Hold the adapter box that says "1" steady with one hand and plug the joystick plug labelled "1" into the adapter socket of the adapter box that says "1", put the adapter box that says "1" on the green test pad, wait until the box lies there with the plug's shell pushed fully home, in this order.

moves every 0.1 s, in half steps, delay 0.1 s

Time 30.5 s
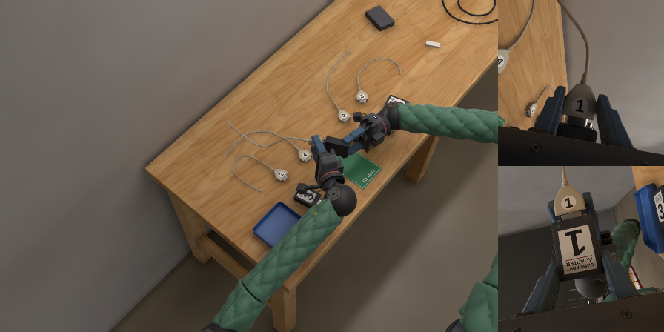C558 R547830462421486440495598484049e675779419 L527830469476515596505402517038e456865334

hold
L513494492
L506494494
L499494497
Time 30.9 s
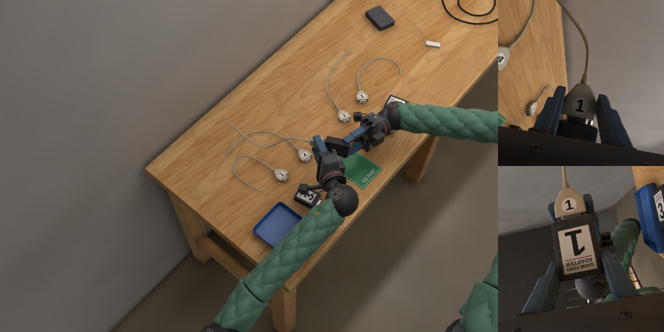C558 R547830462421486440495598484049e675779419 L528830469476515596505402517038e456866334

L494494498
L492496499
L492496499
L492496499
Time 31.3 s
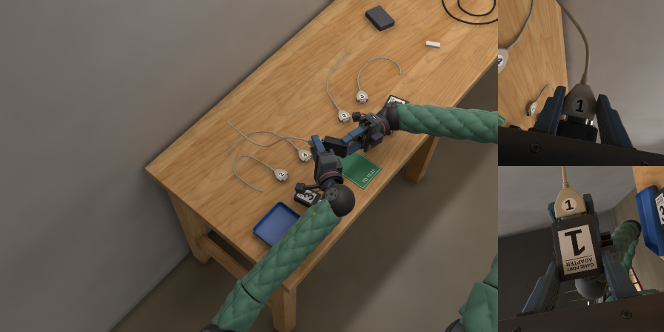C558 R546829462420486441495599484049e675779419 L526830469478515596505401516038e455865333

hold
hold
hold
hold
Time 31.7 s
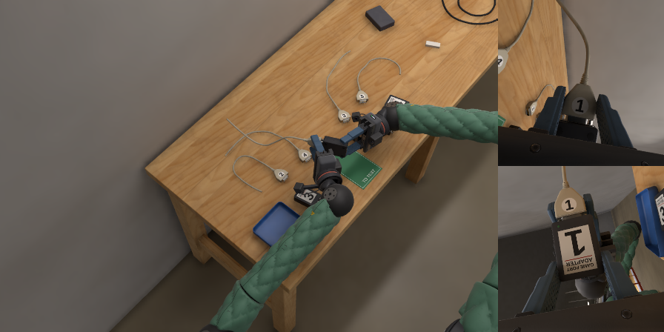C558 R545829462420486441495599484049e675779419 L526830469479515597505401517038e454866333

hold
L498496499
L501496498502498501515
L501496496
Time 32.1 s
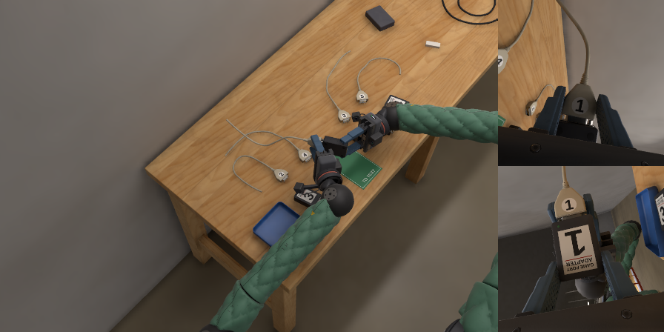C558 R545829462420486441495599484049e675779419 L526830469479515596505401516038e454865333

hold
L501496498500500500500
hold
hold
hold
